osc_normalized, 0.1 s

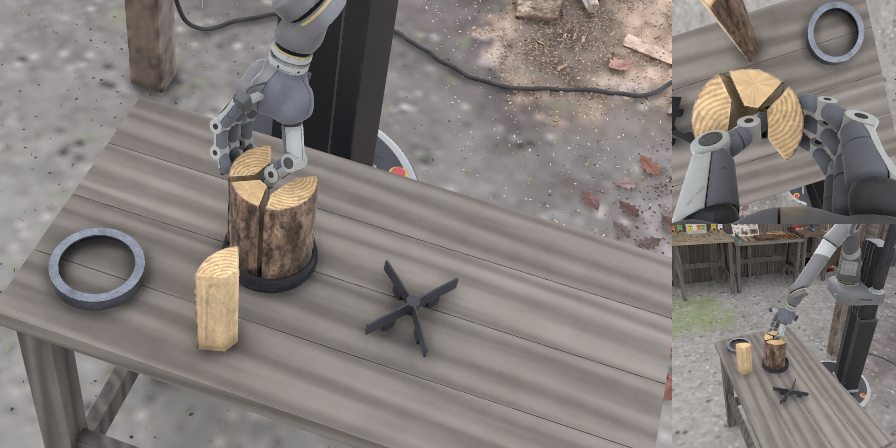R 546 282 177, 36 -4 -93, -7 -100 2, 41, tips 0 -31 175, 30 27 178, 0 33 178, -30 28 178. Camera 1458 969 1369, -57 -33 -75, -58 81 8

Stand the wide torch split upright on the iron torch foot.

[0.000, 0.000, 0.000, 0.000, 0.000, 0.000, 0.51, 0.000, -0.182, 0.069, 0.000, 0.103, 0.030, 0.000, 0.103, 0.025, 0.000, 0.096, 0.030]
